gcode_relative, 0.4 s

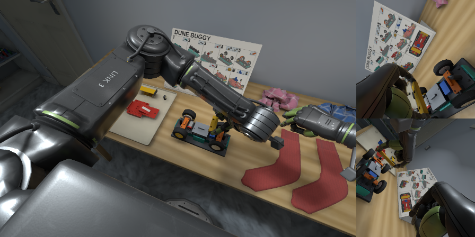R 490 -199 184, 41 33 -85, 21 87 44, 0, tips 21 44 80, 18 48 124, 6 43 75, -10 40 66, -22 39 60. L 429 15 157, -3 49 -87, -100 -2 2, 46, tips 16 -5 125, 15 -86 125, 6 -45 63, -10 -43 56, -22 -42 51. Base. Head 22 55. Camera 90 25 625, 53 22 -82, 38 -93 0

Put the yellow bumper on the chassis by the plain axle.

T2 G91 G1 X12.5 Y-72.1 Z-31.3 A0.2 B0.1 C-0.2 S30.3
